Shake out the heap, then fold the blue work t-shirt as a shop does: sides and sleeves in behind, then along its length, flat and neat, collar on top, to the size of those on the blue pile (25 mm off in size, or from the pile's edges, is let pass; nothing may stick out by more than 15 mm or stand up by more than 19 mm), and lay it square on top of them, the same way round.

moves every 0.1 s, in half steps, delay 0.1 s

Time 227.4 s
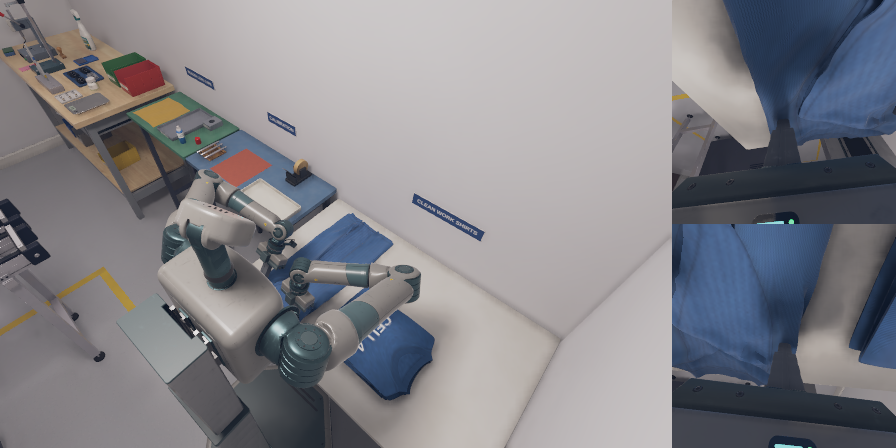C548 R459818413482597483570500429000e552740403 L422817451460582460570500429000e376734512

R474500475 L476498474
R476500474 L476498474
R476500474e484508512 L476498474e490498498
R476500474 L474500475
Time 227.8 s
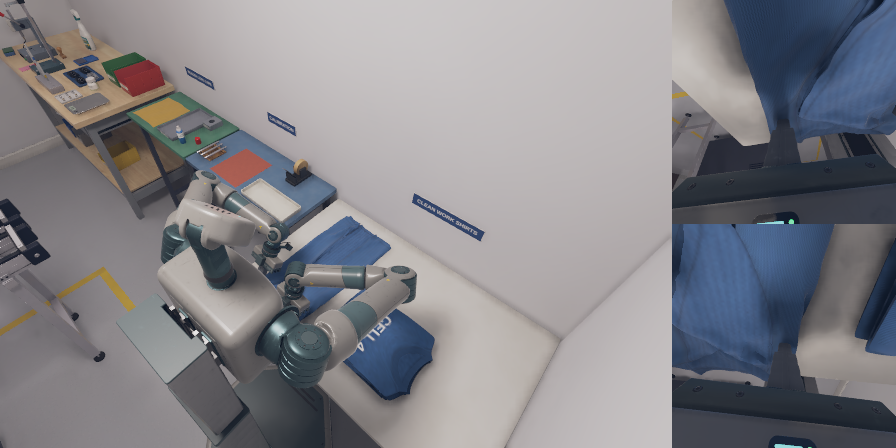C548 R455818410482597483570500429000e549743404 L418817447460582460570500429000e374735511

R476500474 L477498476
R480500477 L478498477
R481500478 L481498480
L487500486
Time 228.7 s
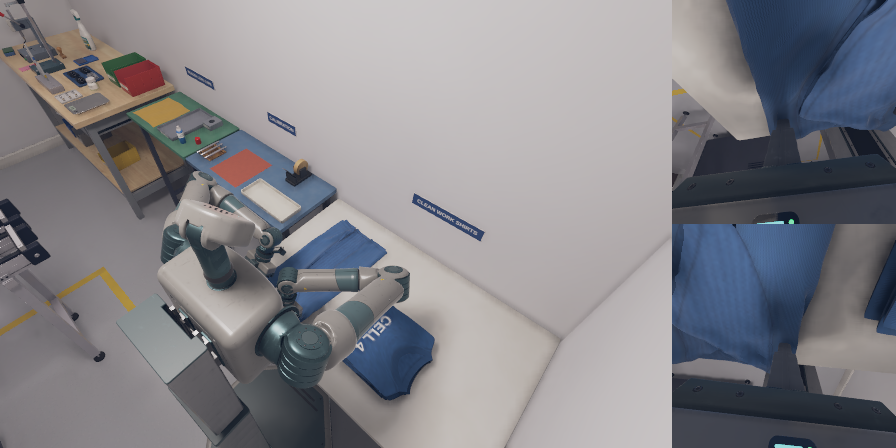C548 R450818404482597483570500429000e545745406 L412817442460582460570500429000e371736510

hold
L498498496
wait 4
R501484497 L500482500501500497500
R502466499503500501500 L501466502500500496500
R505444502504500505500 L503446505501500493500
R508434503504498505500 L506436508502500490500
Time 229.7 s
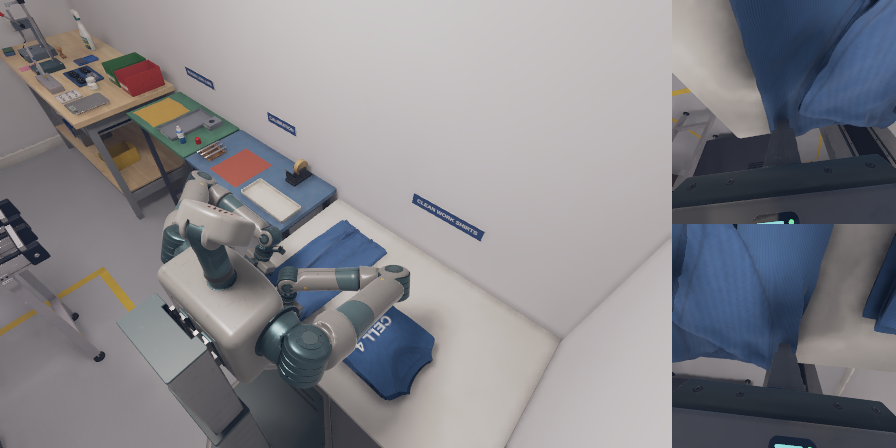C548 R450816404482597483570500429000e545744407 L412815442461583460570499429000e369734511

R514432506507492505500e528446502 L513434514503492488500
R521436512507484505510 L518440518505484487510
R533442522508476507507 L527446527506476486507
R544446532508470507506 L535450534509470487500
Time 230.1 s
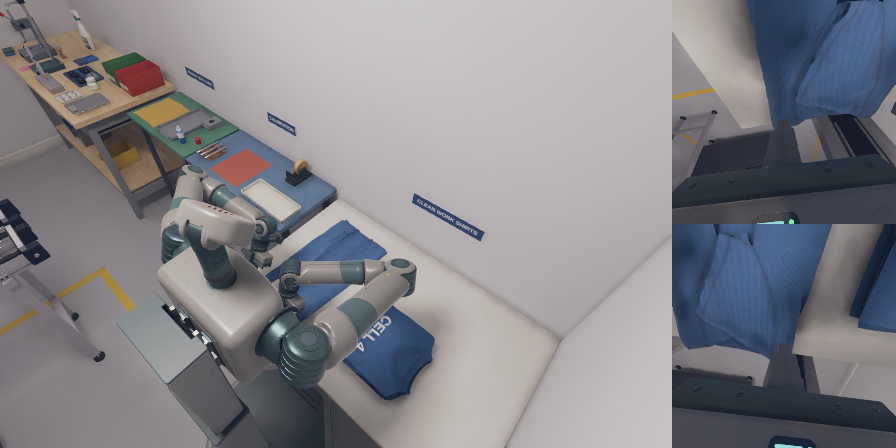C548 R452805406480597486573505432003e549736407 L414805445468586460573495432009e363727511

R557450543510466506500 L543454543509468487504
R570454552512466505503 L551456549509466487506
R578458560510464506500 L557460557509466487500e470460497
R584460566510464506503 L559462562511466486500
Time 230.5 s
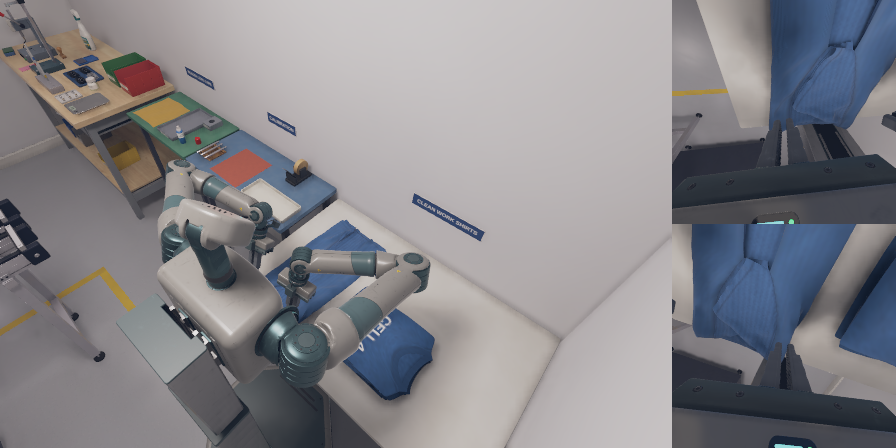C548 R461796413479597487584512447010e558725403 L421797452483590460584492446010e355720510

R589462572510464506500 L566464566511466486500
R591466578512466505500e542454457 L567466569511466486504
R594472579512466505500e532458464 L569472573511466486500
R595474580512464505505e525468470 L573474576511466486503
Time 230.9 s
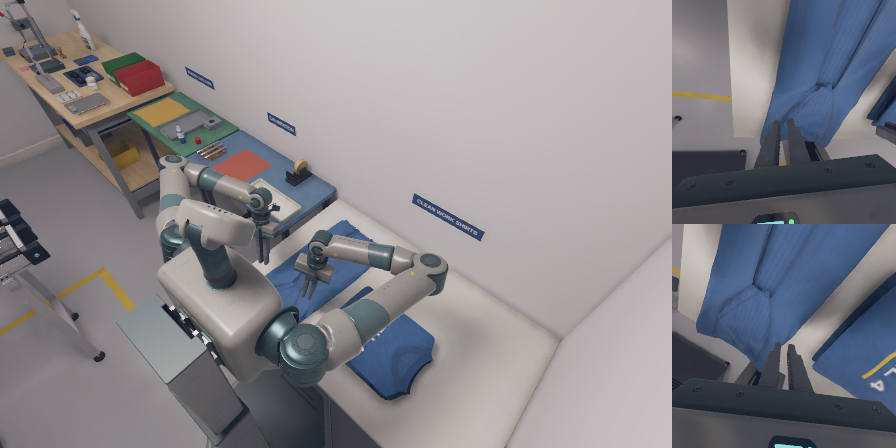C548 R476790425477597488593518466013e566717396 L431791463498593464592488463014e352715509

R592478579512464505500 L574478578511468486500
R590482579512464505503 L574480578511468486500
R585490574511466504500 L573486576511466486500
R580494572512466503500 L572490574511466486504
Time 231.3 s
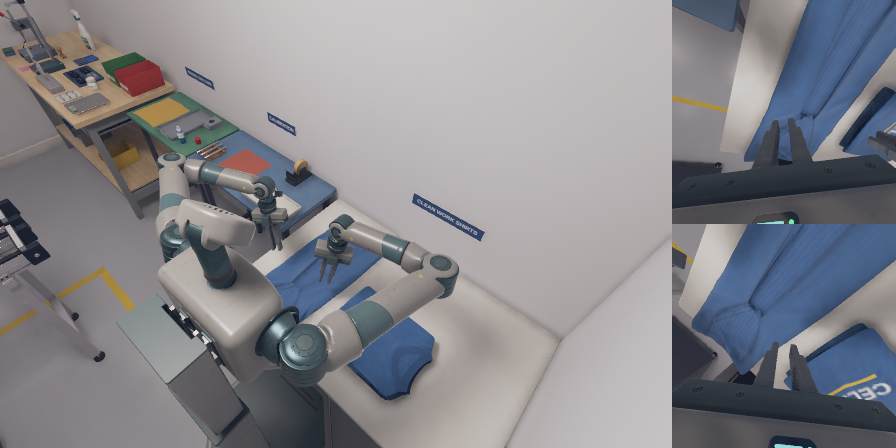C548 R491786440476596489597523488021e570712391 L444787477512595471596482481017e352713510

R574498569517468498500 L571494572506466490500e529500510
R571500568522470496503 L567496569502466495500e542500513
R571502568524470495500 L569498569499466498500
R572504569526472494500 L569502564496466502504
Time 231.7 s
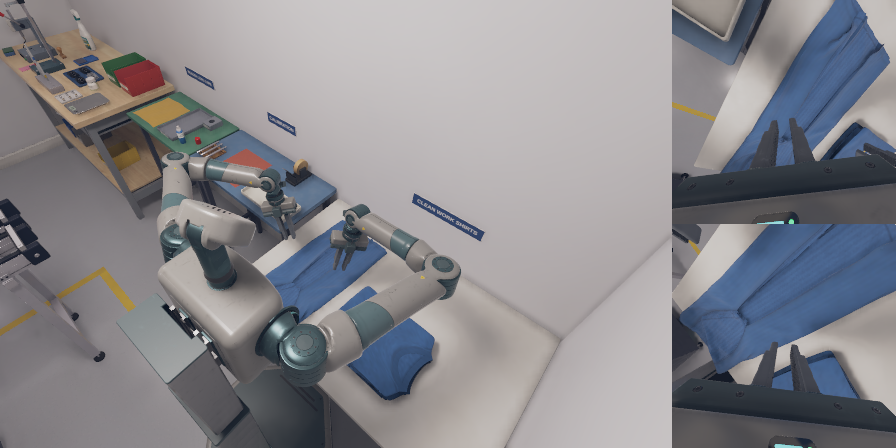C548 R503786451477597491597524506024e571712390 L454786489522595477597477497021e356713511

R569508569526472494500 L572506565495466503500
R569510569525472492503 L572508565493466504500
R567512568523472493500 L575512566493466504500
R567514568523472493500 L577514567495466504504
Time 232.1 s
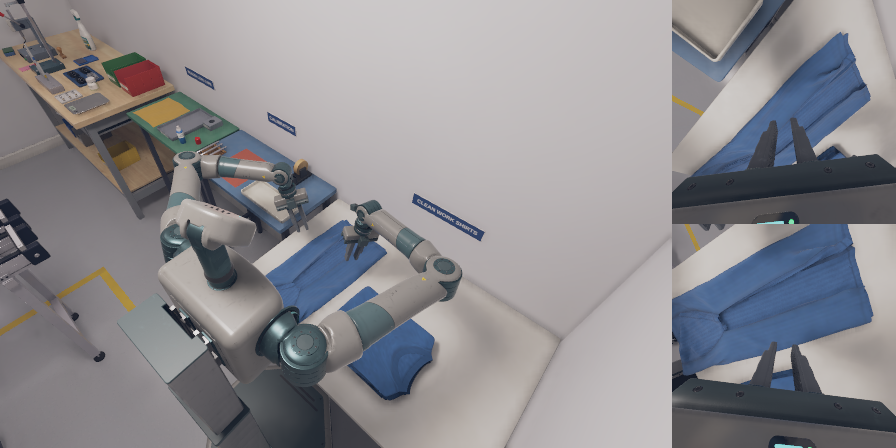C548 R517787465480598503594518528027e571713389 L468787502526594479596479520025e366715514

R565516569526472494500 L579516566495466504500e581510511
R565518569526472494504 L582520567495466504500e587510509
R562522568526472494500 L582522567495466503500e588512506
R562526568526472494500 L584526568495466503503
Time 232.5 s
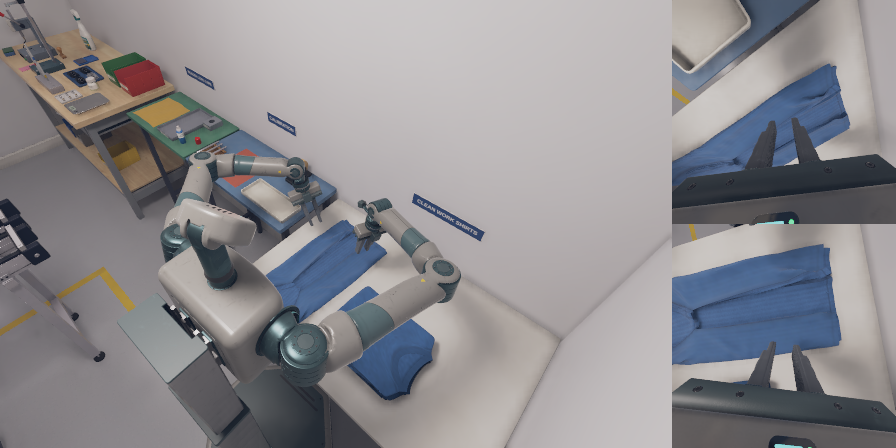C548 R528790478482597514588510546031e571715389 L481790515527594480590483540029e379717516

R559528567523472493500 L584528568495468503500
R557528566523474493500 L584530566495468503500
R550530560522476494500 L578530560495470503500
R545528551520480495503 L568528553496474502500
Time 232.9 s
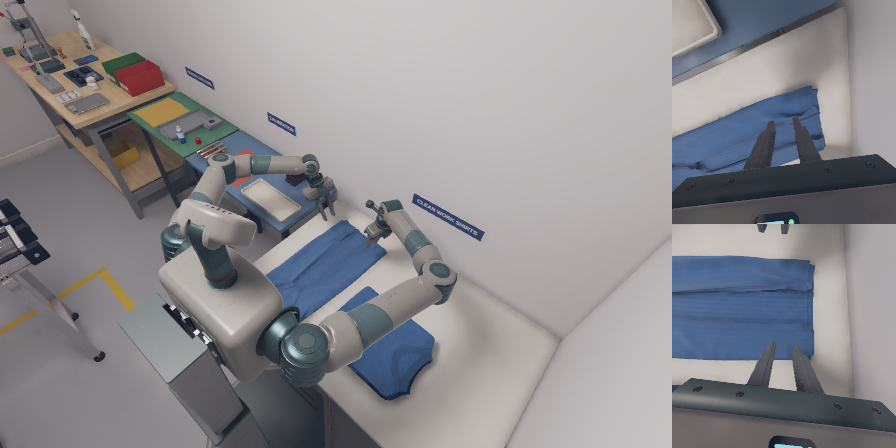C548 R538795490482595524579500561031e569720391 L496795527528594481581487557032e395720516

R535524541516484497500 L556524542499480503500
R526518530513488496500 L543518533499484503503
R515508517510492497500 L527510518
hold
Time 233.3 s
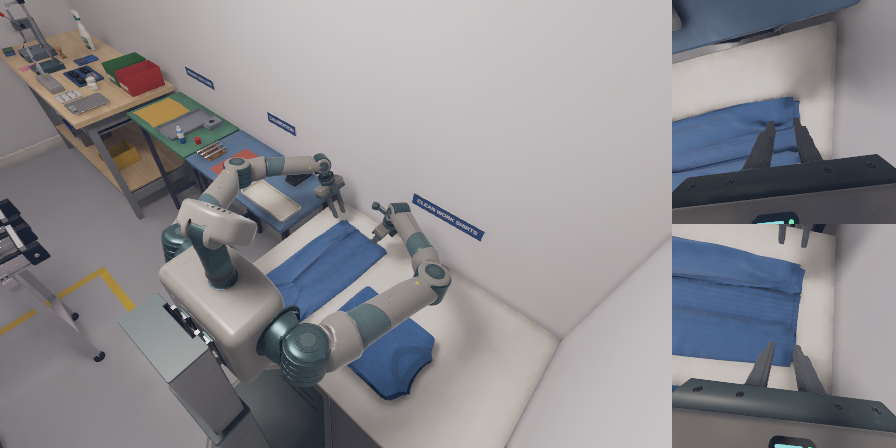C548 R545800498481593531572492569034e567725393 L506800535529594482573490568035e408723515

R503498501 L503500501502498499500
R499498498
hold
hold
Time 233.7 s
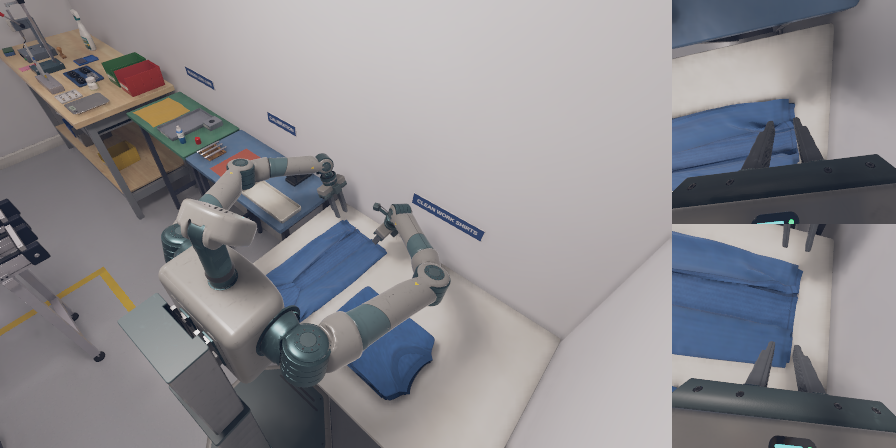C548 R546801499481592533571490570034e567725393 L508801537529594483571490570035e411723514

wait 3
L498496496
R499496498
L499494498
hold
L499496498
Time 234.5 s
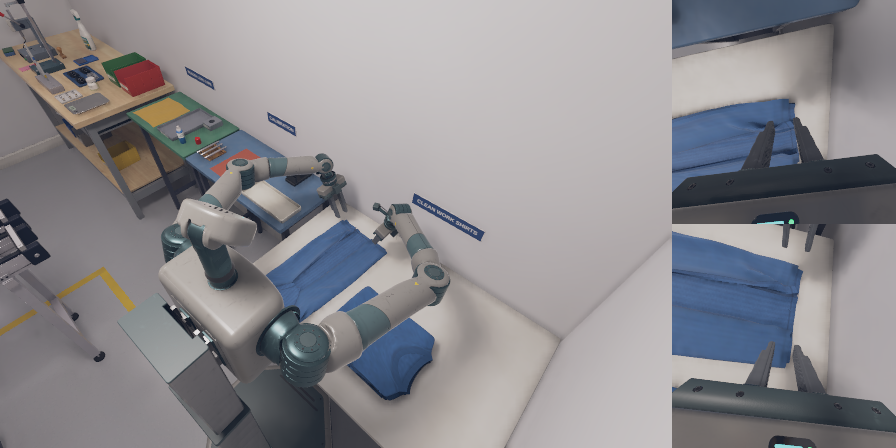C548 R546801500481592533571490570034e566725393 L508801537529594483571490570035e410723514

R500496496
hold
hold
R506512504497500504500 L513510500497500504500
R514528511493500508500 L528526502493500508500
